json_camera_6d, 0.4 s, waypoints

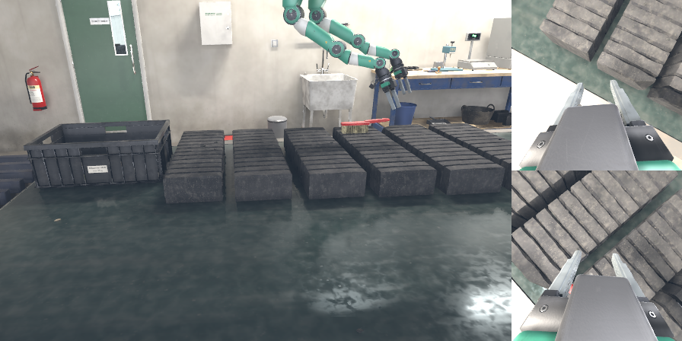R 750 -343 1942, 37 93 2, -66 28 -69, 60. L 938 -488 2255, 32 95 -3, -79 24 -56, 52. Base. Camera 702, -2 -93 -37
{"right": {"position": [0.750, -0.343, 1.942], "rotation": [0.651, -0.241, -0.720, -0.663, 0.283, -0.693], "gripper": 0.060}, "left": {"position": [0.938, -0.488, 2.255], "rotation": [0.525, -0.203, -0.827, -0.791, 0.243, -0.562], "gripper": 0.052}, "base": [0.000, 0.000, 0.000]}

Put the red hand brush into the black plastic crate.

{"right": {"position": [0.751, -0.339, 1.998], "rotation": [0.824, -0.302, -0.479, -0.375, 0.343, -0.861], "gripper": 0.065}, "left": {"position": [0.938, -0.488, 2.255], "rotation": [0.527, -0.207, -0.824, -0.787, 0.246, -0.565], "gripper": 0.052}, "base": [0.000, 0.000, 0.000]}
